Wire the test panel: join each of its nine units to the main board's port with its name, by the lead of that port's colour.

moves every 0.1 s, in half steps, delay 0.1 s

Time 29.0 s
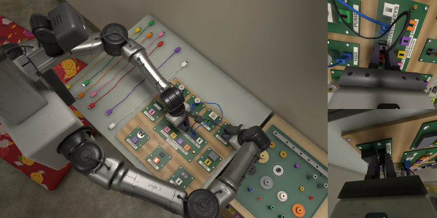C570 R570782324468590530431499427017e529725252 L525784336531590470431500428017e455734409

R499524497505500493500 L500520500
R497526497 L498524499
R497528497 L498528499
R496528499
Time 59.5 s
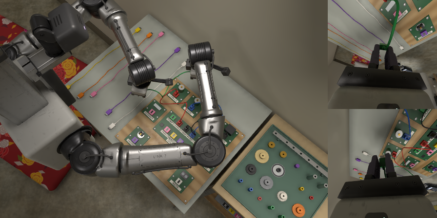C570 R540748373507599509477510403017e537718286 L485750361497599510474509404017e445702426

R541514402511526526500 L571508466492532471500e515508478
R538524409512526524500 L569522467491532473500
R532542418512526524500 L564540469489530474500
R528554427515526523500 L558554471489530474500
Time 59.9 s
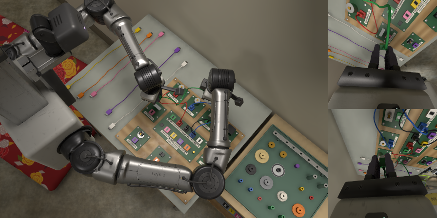C570 R548752353491598517458511410017e534723266 L499753354518598503455511411017e449706422

R524572439515528521500e474526423 L552570477489532474500
R519582452515526521500e474524434 L542584480488532476500
R512586468516524519500 L529588488486528480500
R508580480514520514500 L516582493487524484500
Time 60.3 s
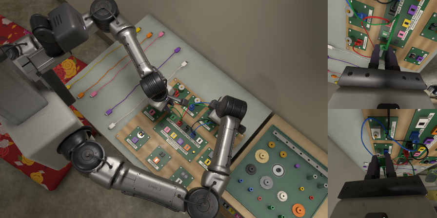C570 R553767342480593530440512421017e529729252 L509767349534594489439513422017e450719423

R502560490510514508500 L507562498491516490500
R500536496507508505500 L503540499494510493500
R500516500 L503520499
R502506501502502501500 L500508500
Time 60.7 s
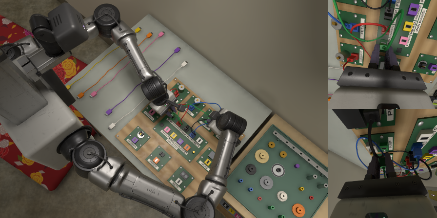C570 R554778340478590538432514428017e527732249 L511778349539590480432513428017e449727426

L499502502500500500500
R500500500 L499500502
R500498500
R500492500497500503500
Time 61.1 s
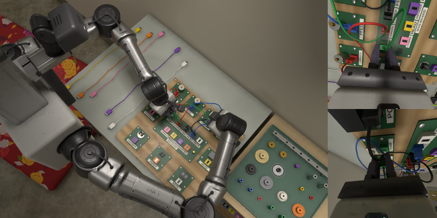C570 R554778340478590538432514428017e527732249 L511779349539590480432513428017e449727426

R500484500496500505500
R506472507493500508500
R513468511489500511500
R524482522487498512500
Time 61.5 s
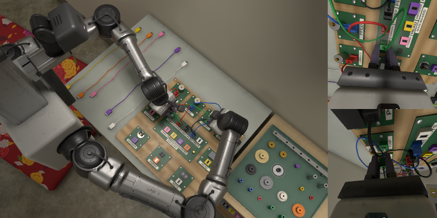C570 R554774340474590535431508428017e529731253 L511779349539590480432513428017e449727426

R531504525489498511500
R523532513493500506500
R506546496498502499500
R484540481507500494500e487506467
